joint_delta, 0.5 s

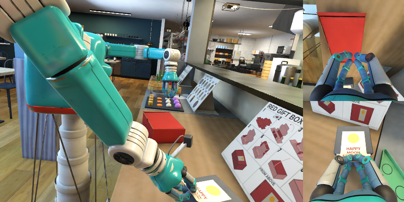R joints 90 113 -143 123 -49 -19 -87, 357 -512 856, 75 8 -65, -38 -76 -53, 4, tips 0 -8 124, 8 0 125, 0 9 124, -8 0 125. L joints 86 36 -71 90 92 -82 -63, 477 57 957, 2 -16 -99, 69 71 -10, 10, tips 0 11 123, 12 0 123, 0 -12 123, -11 0 123. Torso joints 426. Base. Camera 149 -870 1180, 23 94 -26, 97 -22 10

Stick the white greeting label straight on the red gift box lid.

R322536712530565532447497t500512494i485500491m500484490r516500489 L501500501500501499500499t500500500i500500500m500500500r500500500 T499 B500500500
